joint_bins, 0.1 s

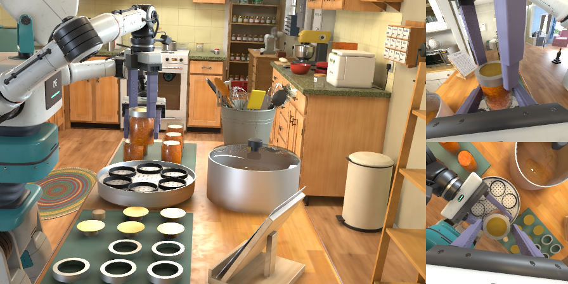R joints 127 25 -97 94 124 -97 34, 407 -85 262, 0 0 -100, 57 -82 0, 87. L joints 96 39 -99 113 -41 20 -51, 406 -105 200, 0 -94 -34, -100 -1 0, 72. Torso joints 387. Camera 496 -1515 561, 8 96 -26, 100 -7 5

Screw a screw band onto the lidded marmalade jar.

128 128 128 128 128 128 128 93 128 128 128 128 128 128 128 123 128
